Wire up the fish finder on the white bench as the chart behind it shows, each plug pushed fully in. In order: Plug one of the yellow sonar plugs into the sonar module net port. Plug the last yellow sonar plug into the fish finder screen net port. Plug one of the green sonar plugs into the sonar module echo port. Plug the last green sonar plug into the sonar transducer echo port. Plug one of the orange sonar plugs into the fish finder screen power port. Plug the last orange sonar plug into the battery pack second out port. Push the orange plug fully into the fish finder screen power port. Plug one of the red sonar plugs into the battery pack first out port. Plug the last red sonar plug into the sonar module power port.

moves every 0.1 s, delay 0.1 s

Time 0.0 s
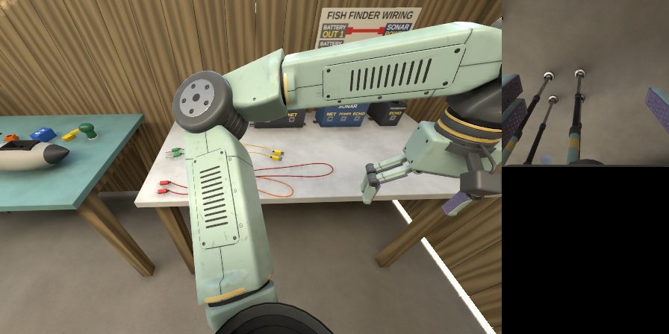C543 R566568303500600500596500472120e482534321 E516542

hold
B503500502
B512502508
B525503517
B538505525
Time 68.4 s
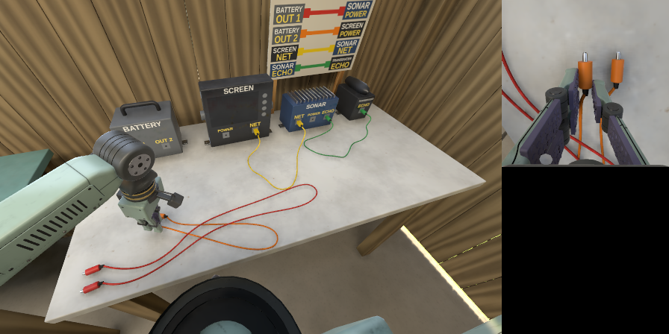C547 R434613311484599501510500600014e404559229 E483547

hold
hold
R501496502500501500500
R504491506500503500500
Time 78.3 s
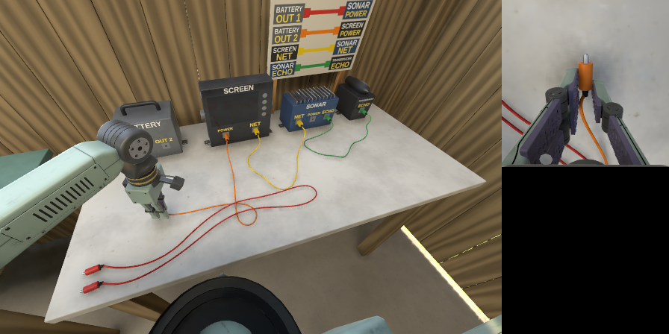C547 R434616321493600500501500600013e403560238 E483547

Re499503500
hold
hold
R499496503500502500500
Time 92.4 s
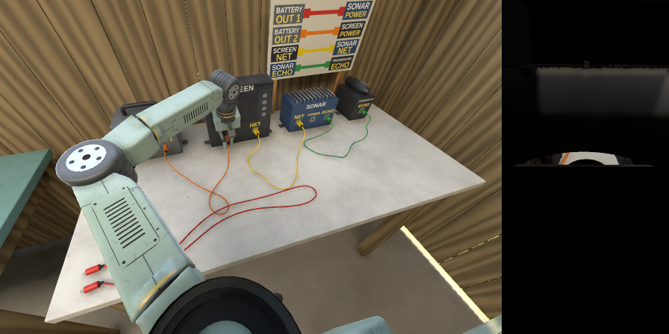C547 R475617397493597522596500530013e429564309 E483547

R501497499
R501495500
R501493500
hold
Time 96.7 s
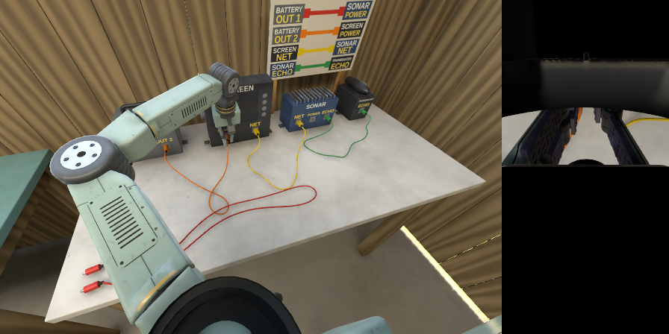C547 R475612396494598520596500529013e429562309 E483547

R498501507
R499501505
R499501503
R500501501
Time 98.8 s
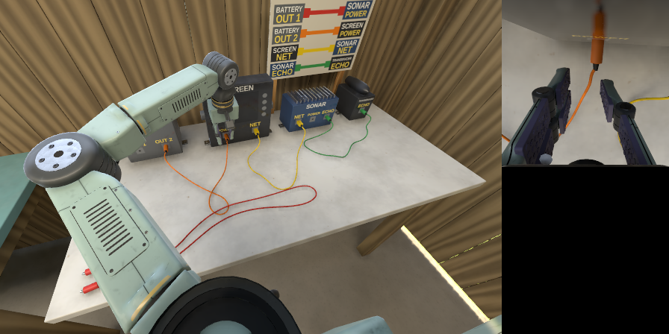C547 R472602385492598520592500538032e424556301 E483547

R471493450498480499500e474496462
R469496448498479499500e474496457
R468497447498478499500e476497455
R467497446497477499500
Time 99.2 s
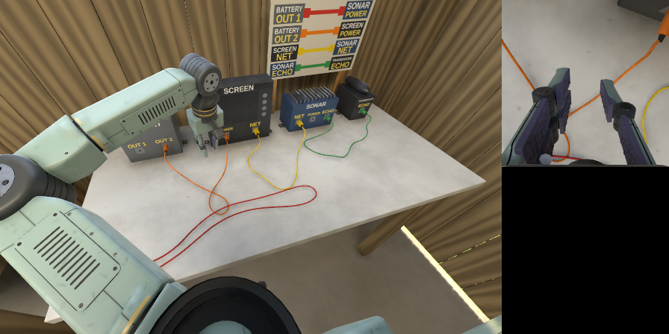C547 R460600364488598515577499564032e413554284 E483547

R467498446497477498500
R467499447498478498500
R467500446498478498500
R468501446498477498500e493488439
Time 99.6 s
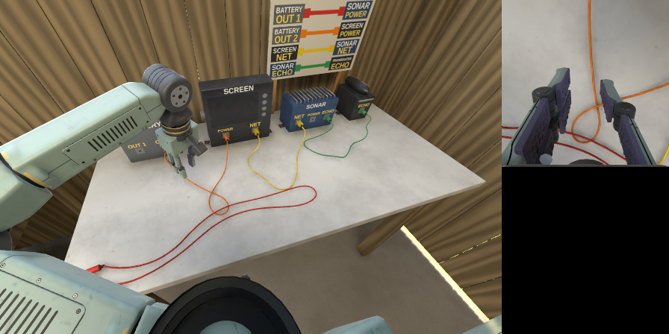C547 R446599342487599510553499585032e405554261 E483547

R468502447498477498500e499483437
R468503446498477498500
R468504447498478498500
R467506446498477498500
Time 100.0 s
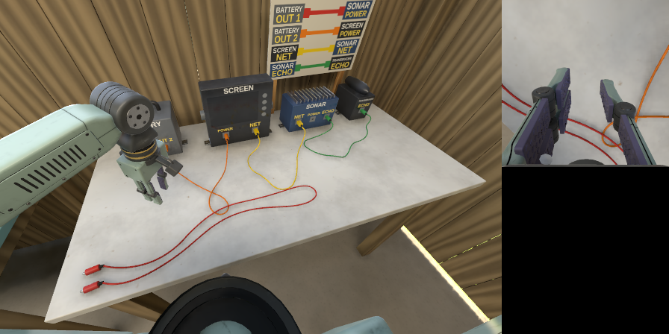C547 R433600320488599504524499597032e405551235 E483547

R468506447499478498500
R468506446499478498500
R469507447499478498500
R468508448500477498500
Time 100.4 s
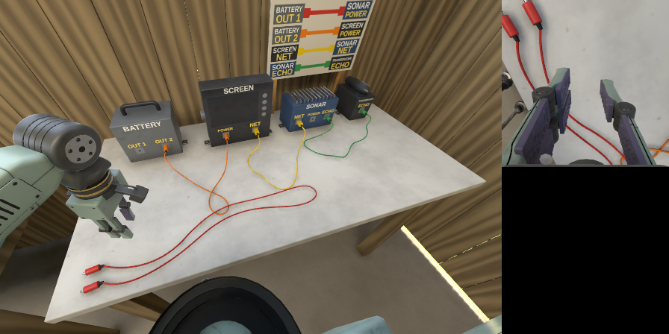C547 R422603301490599500496499600032e409554216 E483547

R469509450500478498500e530495447
R473510456500480498500e530489457
R479510463499483499500
R486510475500488499500
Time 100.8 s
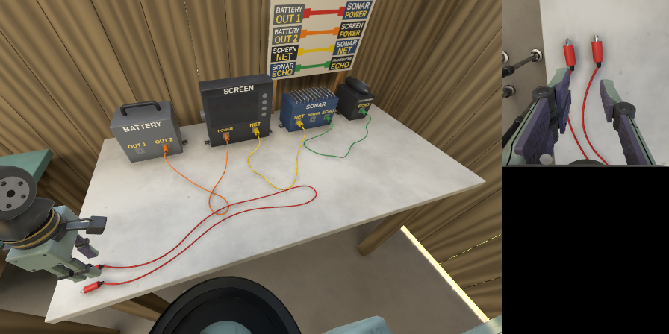C547 R409607279493600498464500593032e422555191 E483547

R492507487500493500500
R496504495
hold
hold
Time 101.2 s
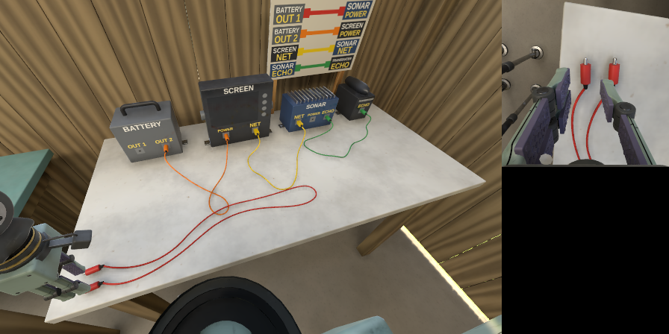C547 R406609276494600498458499591032e424556188 E483547

hold
R502504501
R503509502
R505517503
R506522503500499500500
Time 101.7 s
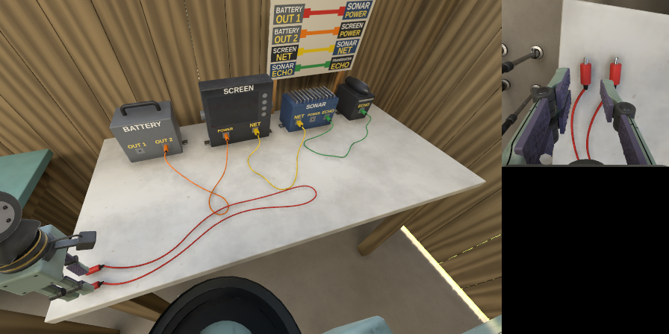C547 R408613276494600497458500591032e423557188 E483547

R506523502
R503519502
R502513501
R501508500
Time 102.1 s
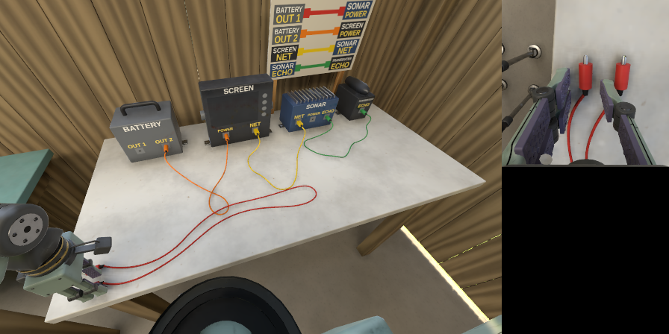C547 R409621277494600497457500590032e422561189 E483547

hold
hold
hold
R500500500500500500468
hold
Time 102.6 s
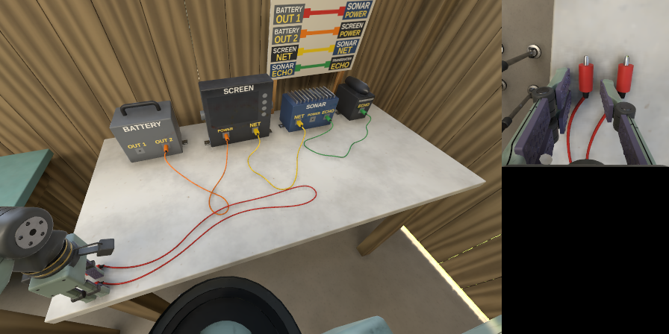C547 R409622277494600497457500590032e422561189 E483547

hold
hold
hold
hold
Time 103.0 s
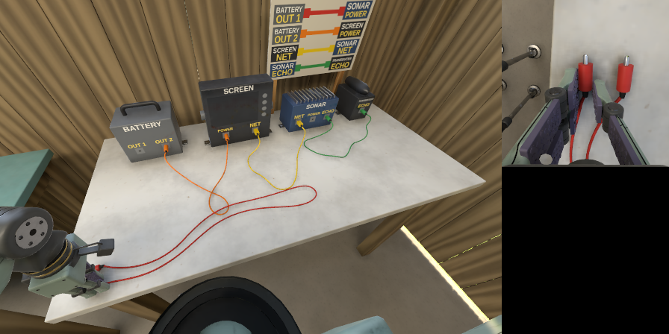C547 R409622277494600497457500590014e422561189 E483547

hold
hold
R500495500
R500487500
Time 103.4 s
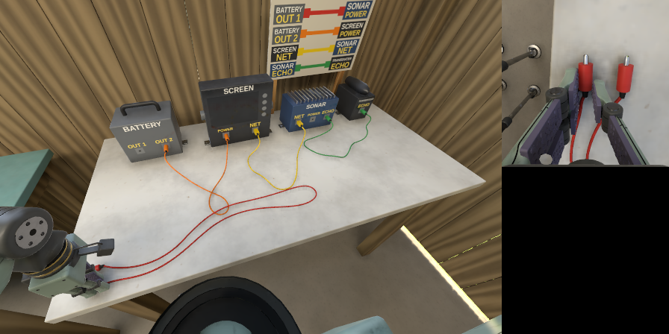C547 R409622277494600497457500590013e422561189 E483547

R500481500
R500479500
R500484500
R500492500
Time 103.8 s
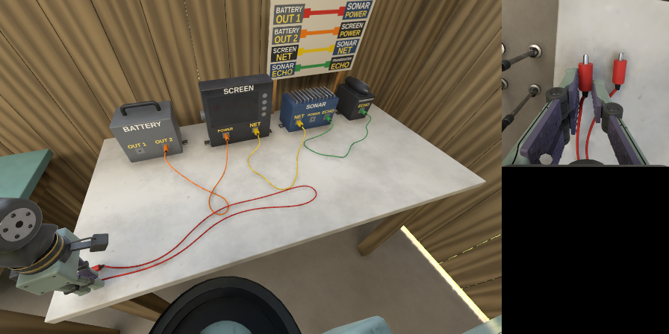C547 R409615277494600497457500590013e423558189 E483547

hold
hold
R500496502500502500500
R499491507500504500500
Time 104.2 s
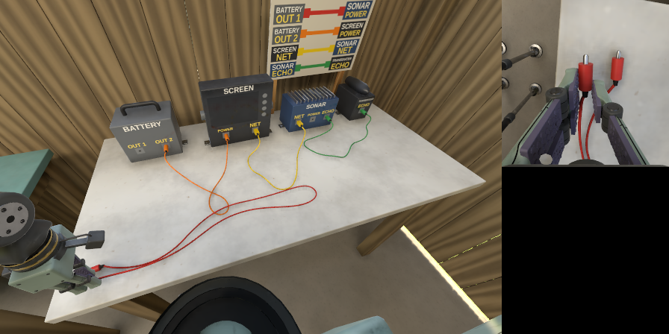C547 R409612277494600497458500591013e423557189 E483547

R498486518500510500500
R498484530500517500500
R497485544500525500500
R496487554500532500500
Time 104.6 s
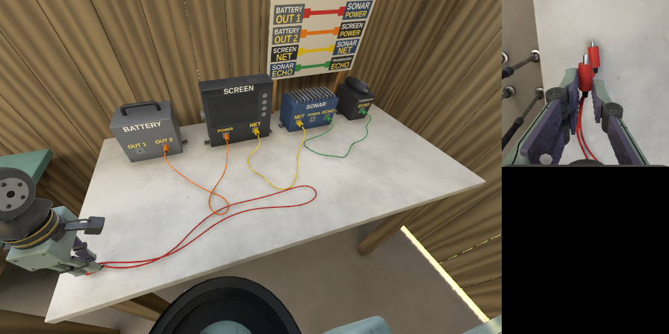C547 R408606289494600499480500598013e416554200 E483547

R496490560500535500500
R496494561501535501500
R496496563501536501500
R496499562501536500500
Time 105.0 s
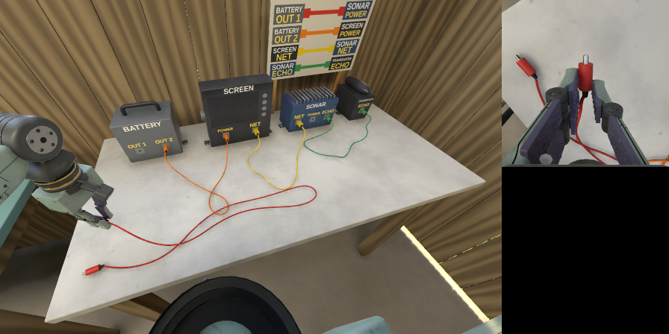C547 R407603311494600501524500597013e408554218 E483547

R496502562501536500500
R496505563501537500500
R496509562501536501500
R495511560501534501500
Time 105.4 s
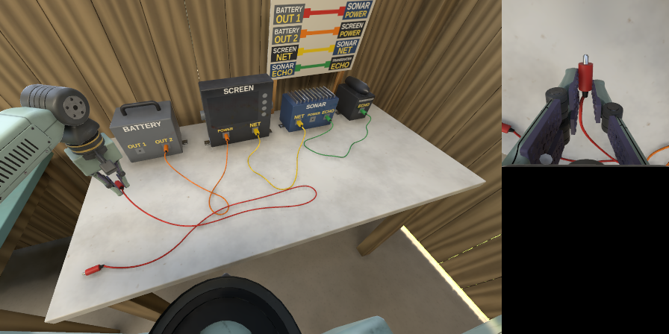C547 R405604336496600504569500572013e403557242 E483547

R494513554501531501500
R494514545502526501500
R495512530502517501500
R496509518501510500500
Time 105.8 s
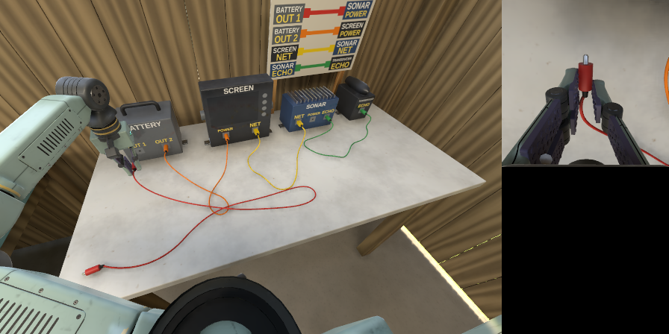C547 R403610358498600506593500537013e405562265 E483547

R497505508
hold
hold
hold
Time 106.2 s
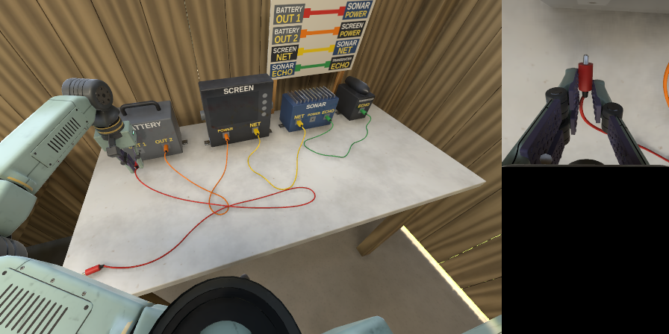C547 R403611360498600506594500533013e405563267 E483547

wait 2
R498500506500501500500
R497500512
R496500520500502501500
R495500524501502501500
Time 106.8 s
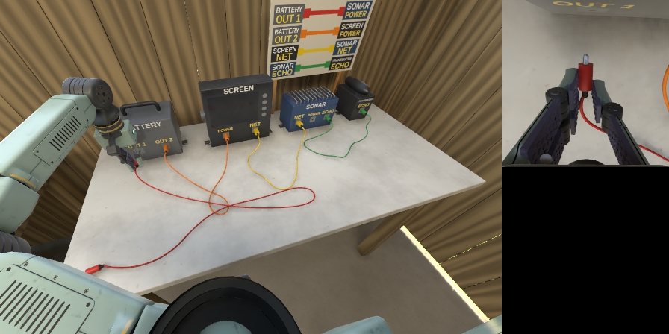C547 R402611363499600506595499532013e406563270 E483547

R495500521
R495500516
R496500513
R497500511
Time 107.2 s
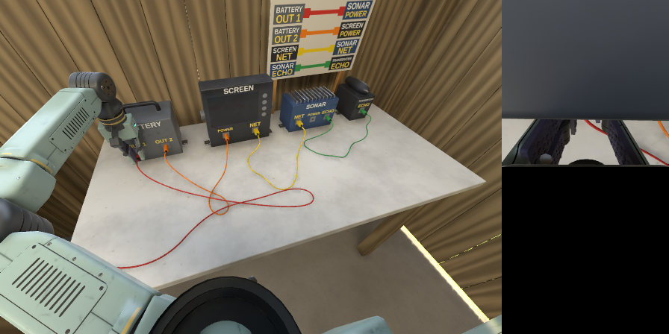C547 R400611372498600507595499531013e409563279 E483547

R497500511
R497500510
R498500506
R499500503
